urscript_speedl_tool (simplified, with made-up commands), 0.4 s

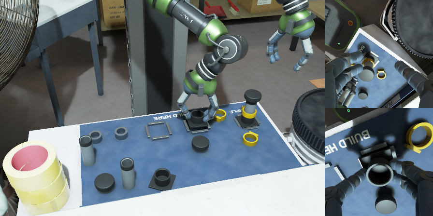R 106 612 731, 0 100 0, 100 0 -4, 33, tips 0 -25 145, 12 25 146, -12 24 147. L 353 465 793, -1 100 0, 69 0 -72, 52, tips 0 35 146, 12 -34 147, -12 -34 147. Base. Camera 663, 0 63 78, 100 0 0

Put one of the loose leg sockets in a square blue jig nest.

right: speedl(in_tool([0.002, 0.001, 0.009, 0.00, 0.00, -0.04]), a=5)
right: rq_move(218)
right: set_thumb([0.000, 0.000, 0.000])
right: set_index([0.000, 0.000, 0.000])
right: set_middle([0.000, 0.000, 0.000])
left: speedl(in_tool([0.000, 0.000, 0.000, 0.00, 0.00, 0.00]), a=5)
left: rq_move(150)
left: set_thumb([0.000, 0.000, 0.000])
left: set_index([0.000, 0.000, 0.000])
left: set_middle([0.000, 0.000, 0.000])
set_base([0.000, 0.000, 0.000])
